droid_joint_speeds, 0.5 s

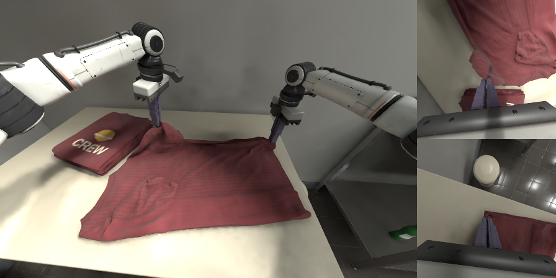R joints 89 34 -85 64 87 -94 -66, 590 -272 70, 1 0 -100, -100 -9 -1, 3. L joints 99 21 -86 62 84 -105 117, 588 196 159, 4 18 -98, -98 21 0, 4. Torso joints 307. Base. Head 0 42. Camera 154 0 462, 74 0 -67, 0 -100 0

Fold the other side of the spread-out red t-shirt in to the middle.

[0.02, 0.19, 0.02, 0.36, -0.02, 0.01, 0.17, 1.00, 0.11, 0.32, 0.04, 0.43, 0.38, 0.02, 0.47, 0.95, -0.004, 0.000, 0.000, 0.000, 0.00, 0.00]
